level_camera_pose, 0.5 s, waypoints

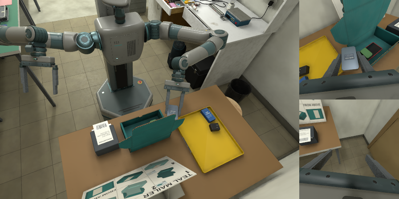R -483 698 510, -2 73 -68, -100 -1 2, 128. L 176 783 466, -9 65 -76, -99 0 12, 57. Base. Camera 897, 5 82 57, 100 -7 0
R379675378498573432400499502128 L544696366491565424401500512057 B500500500

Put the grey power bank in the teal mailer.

L506698348530564430408500460045
